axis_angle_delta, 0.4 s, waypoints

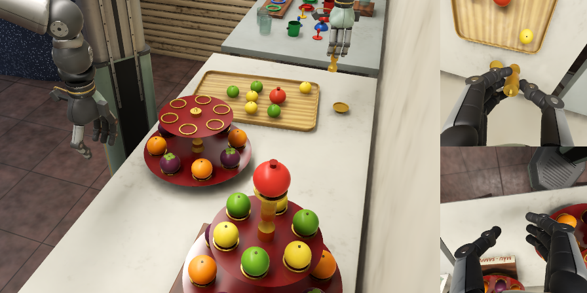R 419 -283 985, -1 0 -100, -54 84 0, 44, tips 0 -31 145, 23 29 146, 0 30 146, -23 29 146. L 407 559 985, 7 -5 -100, -73 68 -8, 20, tips 0 17 144, 23 -11 145, 0 -21 147, -23 -13 145. Base. Camera 1198 -473 1585, -63 45 -63, 58 82 0

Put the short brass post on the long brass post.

right position: 0.0 0.0 0.0; rotation: 0.93 -0.30 -0.23 0.1; gripper: 4.4; thumb: 0.0 0.0 0.0; index: 0.0 0.0 0.0; middle: 0.0 0.0 0.0; ring: 0.0 0.0 0.0
left position: 0.3 -14.2 3.5; rotation: -0.26 0.31 -0.91 0.7; gripper: 0.5; thumb: 0.0 -0.6 -0.3; index: 0.0 0.0 0.0; middle: 0.0 1.1 -0.3; ring: 0.0 0.0 0.0
base: 0.0 0.0 0.0
